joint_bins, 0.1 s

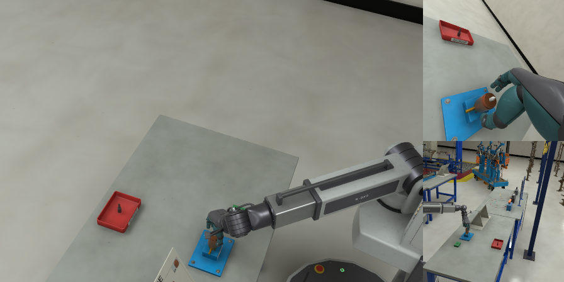R joints -48 84 113 -37 -85 95, 537 377 939, 1 1 -100, 74 -68 0, 60, tips 15 10 122, 24 85 123, 6 85 123, -8 30 76, -18 32 68. Torso joints 706. Camera 158 1344 2378, 29 -66 -70, -88 -47 8

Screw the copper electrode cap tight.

128 133 122 127 128 128 166 128 128 128 128 128 128 128 128 128 128 128 128 128 128 129 128
